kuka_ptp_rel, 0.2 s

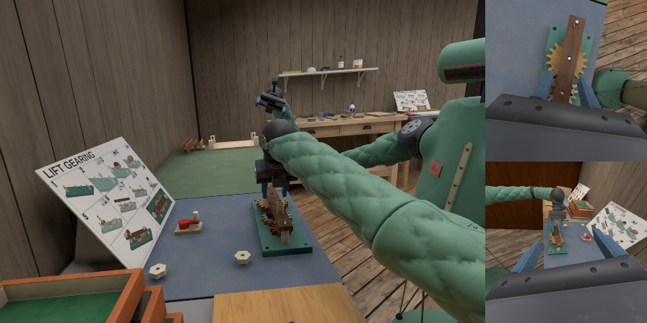R joints 48 45 -1 114 -63 79 -44, 658 -300 315, 19 96 -20, 92 -10 39, 100. L joints 88 45 -75 115 -77 74 -17, 690 54 93, 3 -50 -87, -100 -6 0, 47. Torso joints 475. Base. Camera 760 763 380, 2 -97 -25, -100 0 -7

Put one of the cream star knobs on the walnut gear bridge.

R: PTP_REL {A1 3.87, A2 -0.22, A3 -3.77, A4 -3.63, A5 2.11, A6 6.16, A7 -2.30}
R: GRIP(59.5)
L: PTP_REL {A1 2.37, A2 1.70, A3 0.41, A4 1.04, A5 0.76, A6 0.13, A7 3.81}
